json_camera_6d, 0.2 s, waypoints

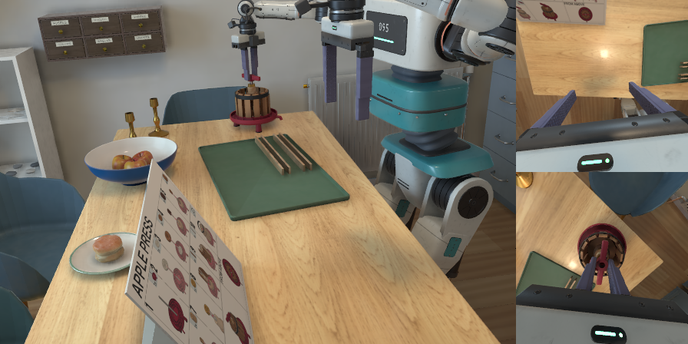R -28 -378 1964, 6 92 40, 78 -30 56, 27. L 176 -136 1000, 6 92 40, -30 -36 88, 128. Base. Camera 640, -6 -92 -40
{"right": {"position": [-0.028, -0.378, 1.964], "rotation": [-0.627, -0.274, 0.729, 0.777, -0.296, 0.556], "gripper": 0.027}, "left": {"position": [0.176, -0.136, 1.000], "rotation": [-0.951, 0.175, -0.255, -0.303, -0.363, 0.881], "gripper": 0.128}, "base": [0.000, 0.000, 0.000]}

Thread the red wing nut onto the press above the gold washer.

{"right": {"position": [-0.028, -0.376, 1.965], "rotation": [0.198, -0.402, 0.894, 0.978, 0.022, -0.207], "gripper": 0.000}, "left": {"position": [0.176, -0.136, 1.000], "rotation": [-0.951, 0.175, -0.255, -0.303, -0.363, 0.881], "gripper": 0.128}, "base": [0.000, 0.000, 0.000]}
